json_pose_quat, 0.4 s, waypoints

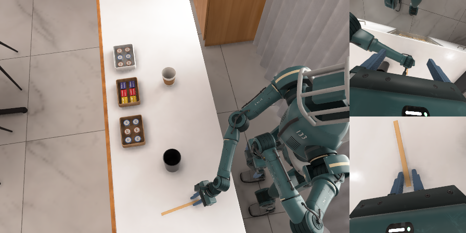R 566 171 896, 58 10 -81, 17 -99 0, 23. L 329 121 1230, 0 0 -100, 0 100 0, 110. Camera 702 505 2515, -6 -45 -89, -99 16 -1
{"right": {"position": [0.566, 0.171, 0.896], "rotation": [0.027, -0.948, -0.080, -0.308], "gripper": 0.023}, "left": {"position": [0.329, 0.121, 1.230], "rotation": [0.001, -0.001, 1.000, 0.000], "gripper": 0.110}}

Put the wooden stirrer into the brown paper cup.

{"right": {"position": [0.565, 0.176, 0.891], "rotation": [0.035, -0.948, -0.081, -0.305], "gripper": 0.000}, "left": {"position": [0.331, 0.122, 1.229], "rotation": [0.000, -0.001, 1.000, -0.001]}}
